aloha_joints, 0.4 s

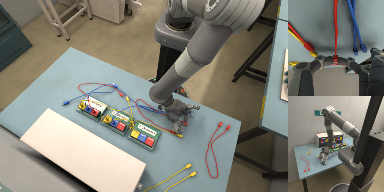R joints -33 56 -23 127 -59 -66 -58, 425 228 30, -2 61 -79, -99 8 9, 9, tips 0 -19 158, 30 109 169, 0 14 160, -30 109 168. Torso joints 902. Base. Camera 778 136 839, -44 -20 -87, -43 90 1
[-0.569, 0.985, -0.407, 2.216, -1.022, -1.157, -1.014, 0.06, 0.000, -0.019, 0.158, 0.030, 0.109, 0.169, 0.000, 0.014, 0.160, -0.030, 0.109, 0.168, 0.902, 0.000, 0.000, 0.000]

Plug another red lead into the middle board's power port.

[-0.732, 0.851, -0.560, 2.230, -1.276, -1.003, -0.796, 0.00, 0.000, -0.011, 0.154, 0.030, 0.100, 0.174, 0.000, 0.003, 0.155, -0.030, 0.100, 0.174, 0.903, 0.000, 0.000, 0.000]
